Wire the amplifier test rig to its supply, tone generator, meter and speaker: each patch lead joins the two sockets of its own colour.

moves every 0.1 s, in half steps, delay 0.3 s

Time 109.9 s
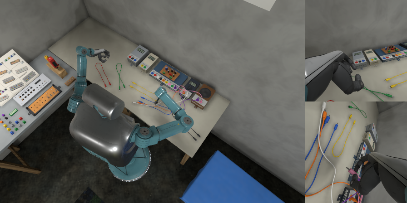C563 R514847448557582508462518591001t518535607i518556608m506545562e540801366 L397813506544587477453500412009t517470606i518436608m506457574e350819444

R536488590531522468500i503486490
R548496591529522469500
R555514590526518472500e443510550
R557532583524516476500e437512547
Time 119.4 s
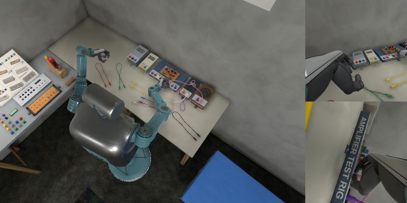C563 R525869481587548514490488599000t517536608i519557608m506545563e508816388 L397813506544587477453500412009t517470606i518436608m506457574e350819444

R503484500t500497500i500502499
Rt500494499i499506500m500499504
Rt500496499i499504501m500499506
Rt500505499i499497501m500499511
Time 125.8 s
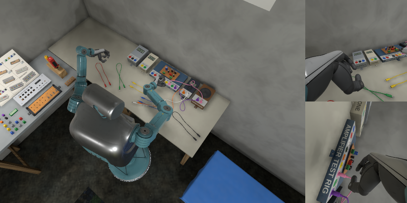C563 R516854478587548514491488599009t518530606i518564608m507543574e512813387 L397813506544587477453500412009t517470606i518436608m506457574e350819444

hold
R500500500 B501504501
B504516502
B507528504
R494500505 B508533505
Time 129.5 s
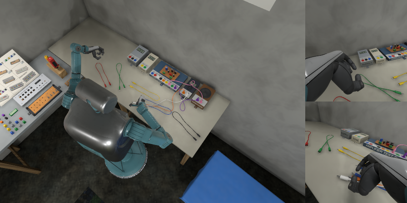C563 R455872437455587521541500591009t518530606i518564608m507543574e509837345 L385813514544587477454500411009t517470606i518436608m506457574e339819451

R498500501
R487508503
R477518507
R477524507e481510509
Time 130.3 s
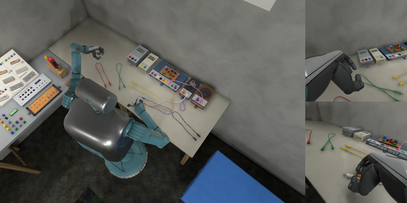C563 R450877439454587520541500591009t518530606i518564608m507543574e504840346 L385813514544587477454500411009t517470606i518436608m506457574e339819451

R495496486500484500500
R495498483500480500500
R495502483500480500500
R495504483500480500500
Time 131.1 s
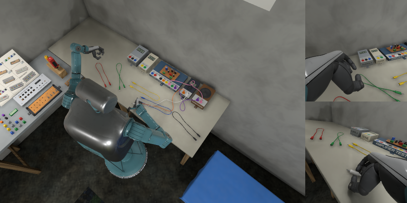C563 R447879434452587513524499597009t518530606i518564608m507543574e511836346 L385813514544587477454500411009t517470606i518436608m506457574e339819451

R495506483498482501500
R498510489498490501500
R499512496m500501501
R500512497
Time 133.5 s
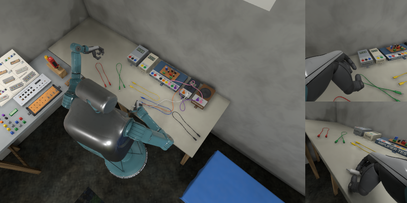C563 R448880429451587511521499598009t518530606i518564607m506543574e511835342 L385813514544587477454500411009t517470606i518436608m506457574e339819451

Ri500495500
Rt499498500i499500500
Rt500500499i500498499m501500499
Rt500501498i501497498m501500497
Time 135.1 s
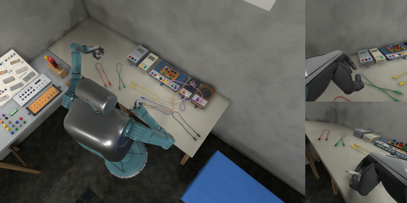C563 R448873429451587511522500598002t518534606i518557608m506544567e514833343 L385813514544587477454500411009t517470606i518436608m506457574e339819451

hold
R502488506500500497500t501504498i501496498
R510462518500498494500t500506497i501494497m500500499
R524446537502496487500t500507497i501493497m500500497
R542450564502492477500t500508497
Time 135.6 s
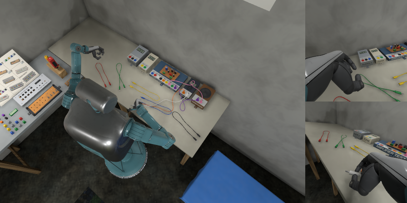C563 R448872429451587511522500598002t518534606i518557608m506544567e514833344 L385813514544587477454500411009t517470606i518436608m506457574e339819451

R554460580502488469500m500500497
R559468586502486463500m500501498e516460585
R557474586506486458500t501508496i502493496e510460581
R554478583507486454500t501510495i502491495e502462575
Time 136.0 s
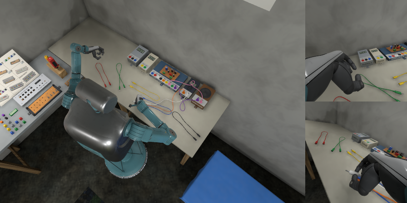C563 R453863436459591511519497598001t518535606i519556608m507544565e517830352 L385813514544587477454500411009t517470606i518436608m506457574e339819451

R550480578508486451500t501511494i502490494
R549480574509488450500t501513493i501489494
R546482571509488447500t502514492i502487493
R545484570511488445500t502515491i503486492
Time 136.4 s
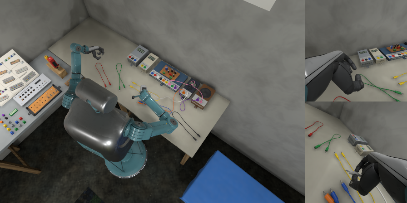C563 R466858454487599511506490599001t518535606i519556608m506545563e519822369 L385813514544587477454500411009t517470606i518436608m506457574e339819451

R544484568511490445500
R544484568511490445500
R544486568511492445500e477472547
R545486570511494445500
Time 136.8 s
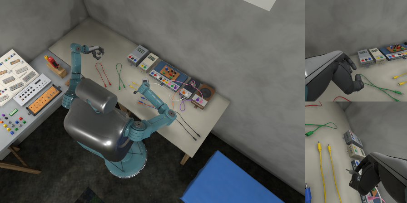C563 R478854470523596517492484598000t519535606i519556608m506545563e516816382 L385813514544587477454500411009t517470606i518436608m506457574e339819451

R548488573511494445500
R550492576511494448500
R549508571509496455500
R539536556508498467500
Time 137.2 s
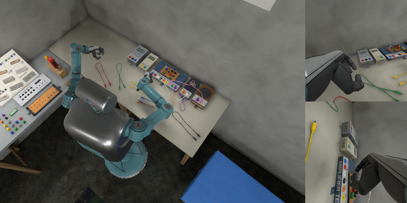C563 R489850485557578526480483596000t519536606i519556608m506545563e511810391 L385813514544587477454500411009t517470606i518436608m506457574e339819451

R523554536507498478500
R509558513
R501546502500500497500
R499524498500500500500t501514492i503487492m500500499
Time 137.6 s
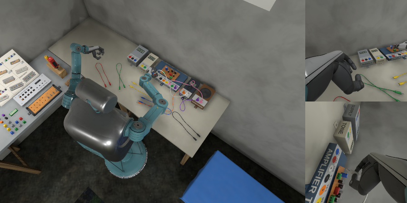C563 R500852501579552532472486595000t519536606i519556608m506545563e499810400 L385813514544587477454500411009t517470606i518436608m506457574e339819451

Rt500510495i502491495
R500502500t499507497i501494497
hold
Rt500507496
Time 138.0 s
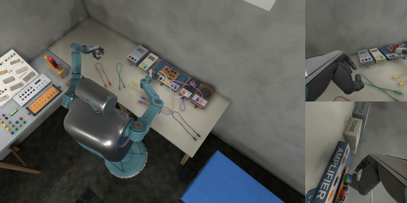C563 R501859502581549532471486595000t519535606i519556608m507545563e496813400 L385813514544587477454500411009t517470606i518436608m506457574e339819451

R500502500
R503506500499500498500
R506512498499500496500
R507514499499498496500
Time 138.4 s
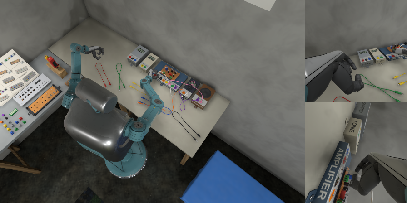C563 R501860502581549533471485595000t518535606i519556608m507545562e496813400 L385813514544587477454500411009t517470606i518436608m506457574e339819451

R504510499499498496500
hold
R502502499
hold
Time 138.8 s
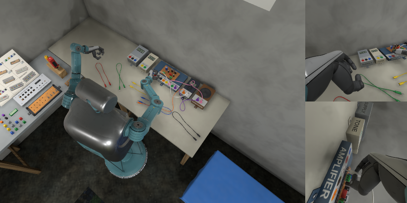C563 R502862501581548533470487594001t518535606i519556608m507545562e495814400 L385813514544587477454500411009t517470606i518436608m506457574e339819451

hold
hold
R497500500
R496502501
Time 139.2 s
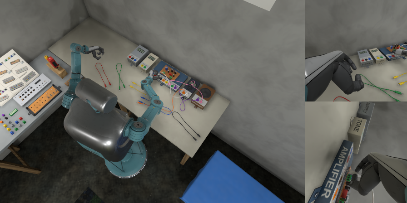C563 R503862501582547533469487594001t518535606i519556608m507545562e495814400 L385813514544587477454500411009t517470606i518436608m506457574e339819451

R496504501
R497506500
R500510500e498498504
R500512500
R500508500
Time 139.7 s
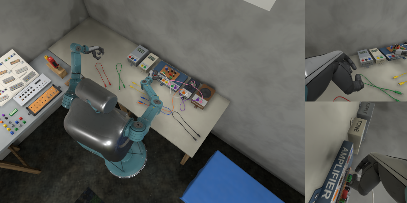C563 R502863501582547533470487594001t518535606i519556608m507545562e494814400 L385813514544587477454500411009t517470606i518436608m506457574e339819451

R500506500t501508496i502493496
Rt501510495i502491495
Rt501511494i502490494
Rt501513493i501489493
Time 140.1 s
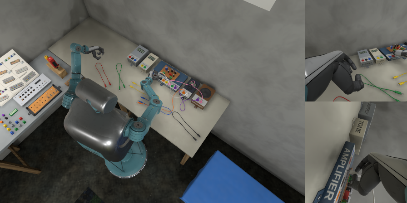C563 R502864501582547533469487594001t518535606i519556608m507545562e494814400 L385813514544587477454500411009t517470606i518436608m506457574e339819451

Rt502517490i502485490m500500501
R499504498t504525483i503478483
R496504498t505527480i503475480
R496508498t505524483i504477483m500500499
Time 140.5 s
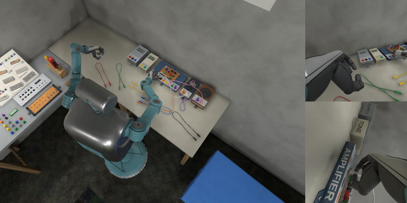C563 R502865501582547533469487594000t518535606i521556608m507545562e493814401 L385813514544587477454500411009t517470606i518436608m506457574e339819451

R499514498t504520487i504481487m500501498
R499520498t504517490i504484490
R499524496t504519488i504482488
R499528496t505521486i505480486m500499501
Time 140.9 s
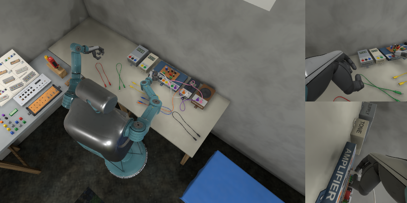C563 R502865501582547533470487594000t516536606i519556608m507545563e493814400 L385813514544587477454500411009t517470606i518436608m506457574e339819451

R502528496t506523484i506478483
Rt506525482i506475480
Rt507526481i507474479
Rt507526481
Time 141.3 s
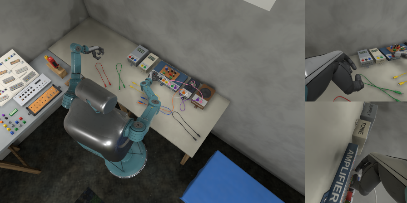C563 R501867501582546533469487594000t515536606i518556608m507546561e491815401 L385813514544587477454500411009t517470606i518436608m506457574e339819451

hold
hold
R502514496
R502506496
R502500496
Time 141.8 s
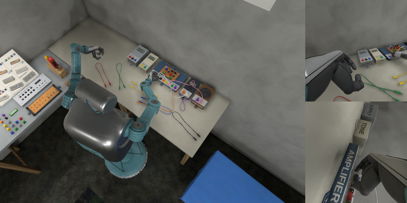C563 R501868501582546533469487594000t514537605i518557609m507545562e491815401 L385813513544587477454500411009t517470606i518436608m506457574e339819451

R502494496
R502496496
R502500496
hold
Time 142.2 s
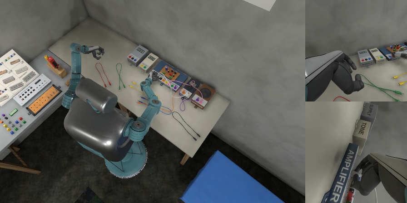C563 R501867501582547533469487594000t515537606i518557609m507545562e492815400 L385813514544587477454500411009t517470606i518436608m506457574e339819451

hold
Rt505520485i505479484
Rt502508496i502492496
Rt500499500i500500501
Rt500499500i500501500
Rt500498500i499501499
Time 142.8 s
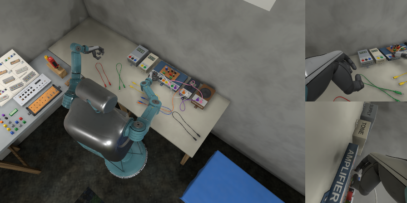C563 R501867501582547533469487594000t515537606i518557609m507545562e492815400 L385813514544587477454500411009t517470606i518436608m506457574e339819451

R504502499t500497500i500501499
Rt500494500i499505499m500499502
Rt501494500i499506498m500499506
Rm500500507
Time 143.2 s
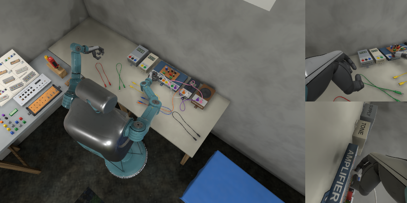C563 R501867501582547533469487594002t515536606i518560610m507545562e492815400 L385813514544587477454500411009t517470606i518436608m506457574e339819451

Rt502499500i500501499m500500506
Ri500499500m500500506
R497492500
R492486497
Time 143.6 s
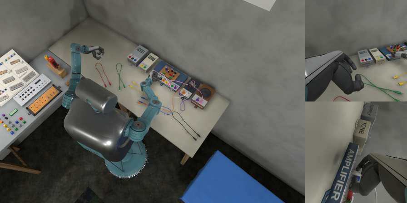C563 R502867500582547533470487594011t516529606i517566608m507544569e492815400 L385813514544587477454500411009t517470606i518436608m506457574e339819451

R482484492m500500501
R468486488
R461490483
R461492483
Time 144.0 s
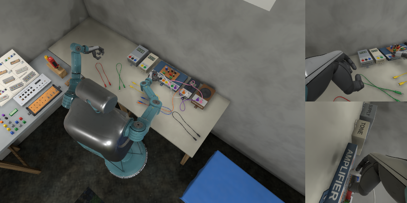C563 R500865500582547533469487594010t517530606i518565608m507544573e494815399 L385813514544587477454500411009t517470606i518436608m506457574e339819451

R475496490
hold
hold
hold
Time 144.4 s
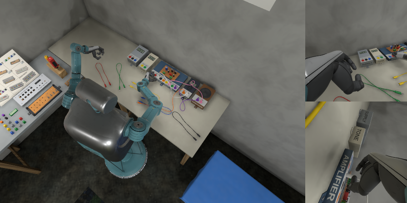C563 R493863497582547533469487594009t518530606i518565608m507544574e494816399 L385813514544587477454500411009t517470606i518436608m506457574e339819451

R499468498500500503500e518484503
R496440493499502508500e537474500
R489440470497504527500e553480485
R483464444494506545500e560494466
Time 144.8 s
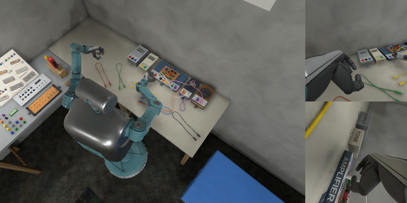C563 R492863497582547533470487594009t518530606i518565608m507544574e494816399 L385813514544587477454500411009t517470606i518436608m506457574e339819451

R480484432492508555500
R479500431492510558500
R479510436490512559500
R481512439493514559500
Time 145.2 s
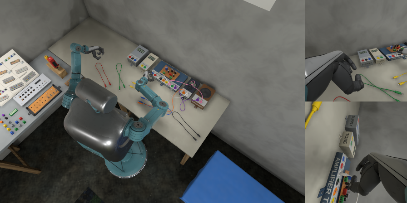C563 R489853489570566529476483596009t518530606i518565608m507544574e504813395 L385813514544587477454500411009t517470606i518436608m506457574e339819451

R484512439493518559500
R484512439493518559500
R484514439495520558500e528520444
R483516438496520556500
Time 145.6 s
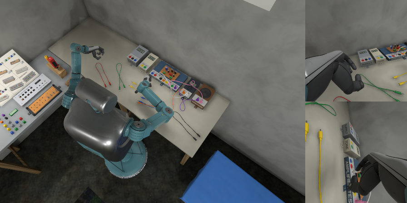C563 R483856475538590520492481598009t518530606i518565608m507544574e512816385 L385813514544587477454500411009t517470606i518436608m506457574e339819451

R482518434498522555500
R478518429499524554500
R477520422498524552500
R474524419500524548500
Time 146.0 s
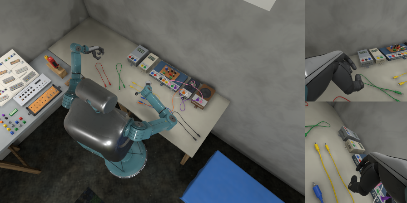C563 R478859460495599515516486598009t518530606i518565608m507544574e518823369 L385813514544587477454500411009t517470606i518436608m506457574e339819451

R469532419500524543500
R461540425502520536500e486522414
R461548452501514523500e477524443
R464552481501508513500e471526473
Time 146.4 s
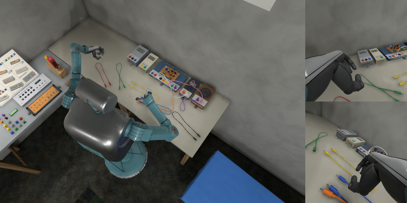C563 R472863445467593517534495594009t518530606i518565608m507544574e519827355 L385813514544587477454500411009t517470606i518436608m506457574e339819451

R479536497
hold
R500500500500500500500
hold
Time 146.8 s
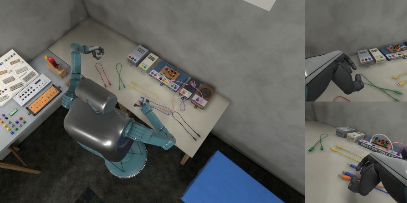C563 R463873437455587522543500590009t518530606i518565608m507544574e514833342 L385813514544587477454500411009t517470606i518436608m506457574e339819451

R496500501497500500500
R478500508485500492500
R458500513471498482500
R448500516465498478500
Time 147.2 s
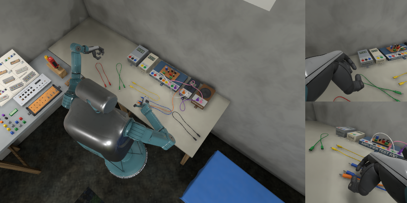C563 R463873437455587522543500590009t518530606i518565608m507544574e514833342 L385813514544587477454500411009t517470606i518436608m506457574e339819451

R451502514465498478500
R468510506477498486500
R489520502
R500522500
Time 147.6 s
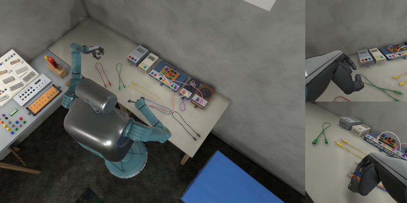C563 R454874439467594500544515589009t518530606i518565608m507544574e505837360 L385813514544587477454500411009t517470606i518436608m506457574e339819451

R503516497
R510508494
R522504489
R534500484
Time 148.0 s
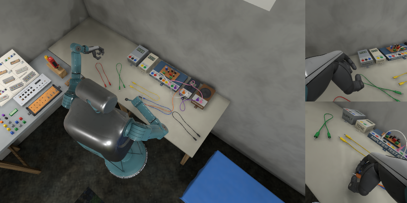C563 R453877439470595496543517588009t518530606i518565608m507544574e502838362 L385813514544587477454500411009t517470606i518436608m506457574e339819451

R541500480e536486474
R545500479e539482471
R541498480
R525482489i500499500
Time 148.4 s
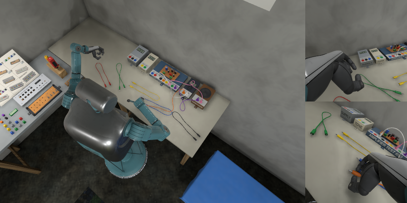C563 R458878436469595496543517588009t518530606i518565608m507544574e505837358 L385813514544587477454500411009t517470606i518436608m506457574e339819451

R506466498501500502500
R497472505515502508500
R496490511529502518500
R498502510535502522500
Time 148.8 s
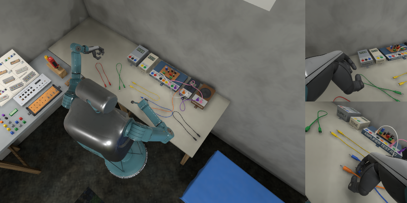C563 R465875433469595497543517588009t518530606i518564608m507544574e512834353 L385813514544587477454500411009t517470606i518436608m506457574e339819451

R501504510534502521500
R500504506522500513500
R500502503510500505500
R498500501
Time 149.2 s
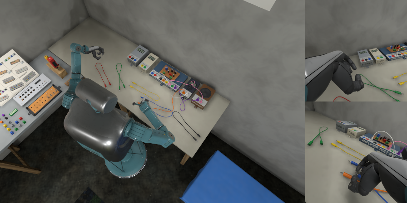C563 R464873436457588518543503590009t518530606i518564608m507544574e513834343 L385813514544587477454500411009t517470606i518436608m506457574e339819451

hold
R497502500500502500500
R489510499500514500500
R479520500500526500500
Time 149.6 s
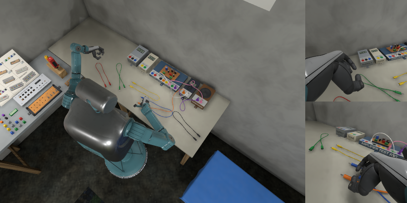C563 R464873437455587522543500590009t518530606i518564608m507544574e513834341 L385813514544587477454500411009t517470606i518436608m506457574e339819451

R480524501500528500500
R487522501500520500500e462522496
R494518500500510500500e483510499
R496514498500502500500
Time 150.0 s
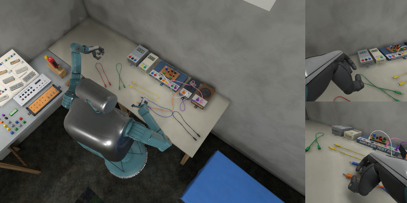C563 R461876437457586527554500584009t518530606i518564608m507544574e508838340 L385813514544587477454500411009t517470606i518436608m506457574e339819451

R496508493500494500500
R495504488500486500500
R495504486500482500500m500500501
R494502487500482500500
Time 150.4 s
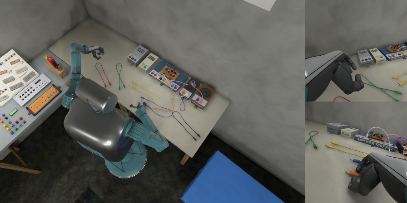C563 R459879437459586530559500581009t518530606i518564608m507544574e502841340 L385813514544587477454500411009t517470606i518436608m506457574e339819451

R492500485500484500500
R492500485500484500500
R494500487500484500500
R495502488500484500500
